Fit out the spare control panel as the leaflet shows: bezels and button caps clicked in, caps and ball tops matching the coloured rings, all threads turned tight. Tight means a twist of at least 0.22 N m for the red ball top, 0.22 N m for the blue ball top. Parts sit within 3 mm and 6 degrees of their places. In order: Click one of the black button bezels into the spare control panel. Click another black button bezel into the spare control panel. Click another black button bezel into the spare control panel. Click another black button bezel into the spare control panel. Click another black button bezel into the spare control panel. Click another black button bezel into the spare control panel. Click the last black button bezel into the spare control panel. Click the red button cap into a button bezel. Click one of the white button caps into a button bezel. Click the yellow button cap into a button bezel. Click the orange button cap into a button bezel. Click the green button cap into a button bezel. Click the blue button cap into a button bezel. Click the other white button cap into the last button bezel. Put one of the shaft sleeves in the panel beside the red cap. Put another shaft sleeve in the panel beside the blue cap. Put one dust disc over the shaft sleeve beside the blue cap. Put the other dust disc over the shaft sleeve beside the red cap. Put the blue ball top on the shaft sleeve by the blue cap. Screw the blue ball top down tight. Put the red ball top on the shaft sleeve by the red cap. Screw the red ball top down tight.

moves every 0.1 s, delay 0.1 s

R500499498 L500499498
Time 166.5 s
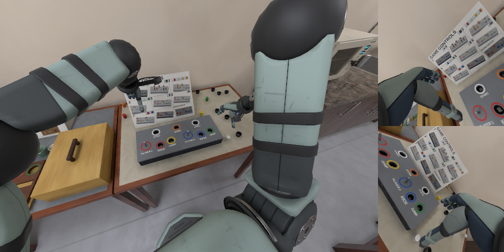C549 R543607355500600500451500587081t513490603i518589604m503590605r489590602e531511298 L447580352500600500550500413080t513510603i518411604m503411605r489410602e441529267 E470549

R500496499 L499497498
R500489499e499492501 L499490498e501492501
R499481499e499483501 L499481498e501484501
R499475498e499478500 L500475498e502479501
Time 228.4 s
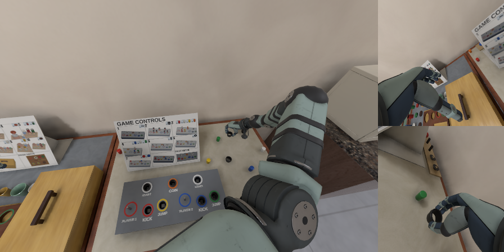C549 R564661373500600501427500568028t513519604i520559605m505560605r492534549e581555322 L380580274500600500550500413080t513510603i518411604m503411605r489410602e386543190 E470549

R462490460499481500500e484480501
R462491459499481500500
R461491458500481500500i498490497r500501499
R461491459500481500500
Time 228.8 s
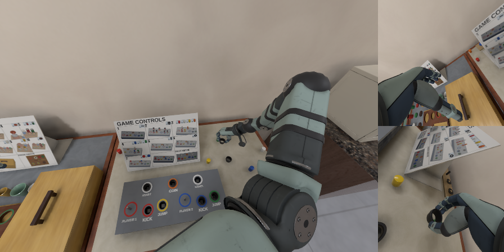C549 R546657354501600501409500542028t513519604i520559605m505560605r492535548e572544322 L380580274500600500550500413080t513510603i518411604m503411605r489410602e386543190 E470549

R461493459499481501500
R461494460499481501500
R461494459500480500500
R462494459500481500500
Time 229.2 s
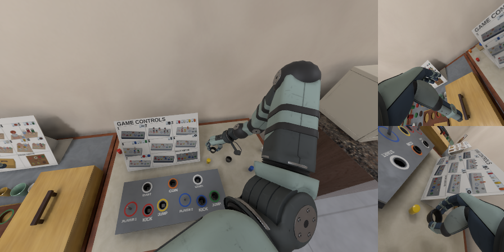C549 R531654340500600500402500519028t513519604i519559605m505560605r492536547e564540324 L380580274500600500550500413080t513510603i518411604m503411605r489410602e386543190 E470549

R462495459500481500500
R462496459499481500500
R462496459499481500500
R461497459500481501500
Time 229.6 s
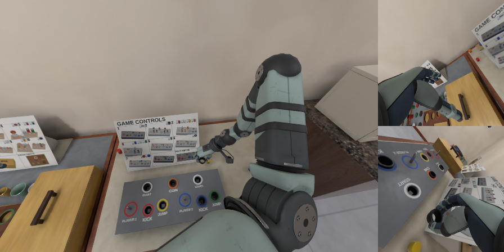C549 R513652321501600500401501488028t513519604i519559605m505559605r492536547e547537325 L380580274500600500550500413080t513510603i518411604m503411605r489410602e386543190 E470549

R461497459500481501500
R462498459500481500500
R462498459500481500500
R462499459500481500500
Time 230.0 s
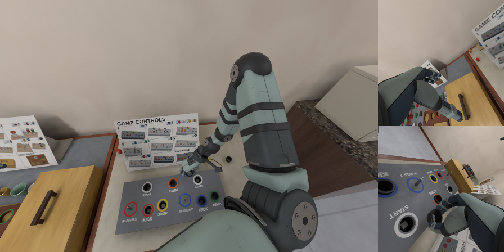C549 R496651304500600501408500461028t513519604i519559605m505559605r492536547e529537324 L380580274500600500550500413080t513510603i518411604m503411605r489410602e386543190 E470549

R461501459500481501500
R463503460499482501500
R464504461499482500500
R467506465500483500500
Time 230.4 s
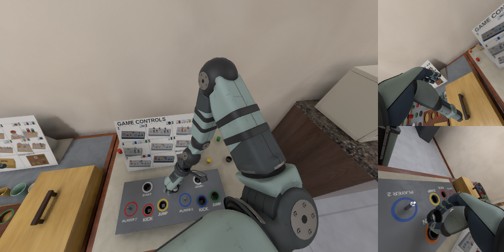C549 R479652287500600500422500437028t513519604i519559605m505559605r492536547e509539317 L380580274500600500550500413080t513510603i518411604m503411605r489410602e386543190 E470549

R475510473500487501500
R485511482500491501500
R494507492500495501500
hold
